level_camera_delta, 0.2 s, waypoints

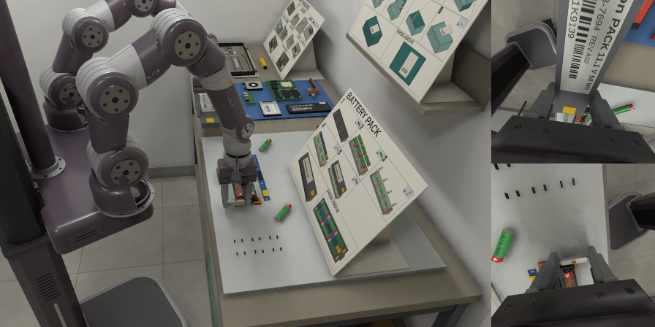R 3 738 793, 1 99 -11, -98 -1 -17, 51. L -97 694 1170, 6 94 -34, 99 0 17, 59. Base. Camera 781, 2 61 79, 100 -4 0

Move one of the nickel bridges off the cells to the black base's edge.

R500507501501500500496 L500500500500500500490 B500500500
